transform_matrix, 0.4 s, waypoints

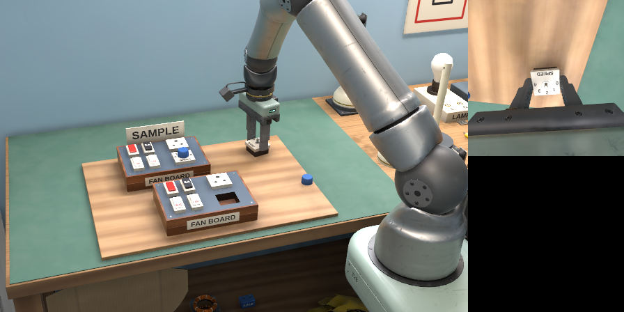R 149 -523 842, 0 0 -100, 23 -97 0, 45. Base. Camera 618 704 1578, -27 -82 -51, -95 31 2
matrix: 0.974 0.226 -0.002 0.149 0.226 -0.974 -0.002 -0.523 -0.002 0.001 -1.000 0.842; gripper: 0.045
base: 0.000 0.000 0.000

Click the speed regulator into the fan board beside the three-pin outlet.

matrix: 0.789 0.615 0.002 0.197 0.615 -0.789 -0.005 -0.449 -0.002 0.006 -1.000 0.880; gripper: 0.035
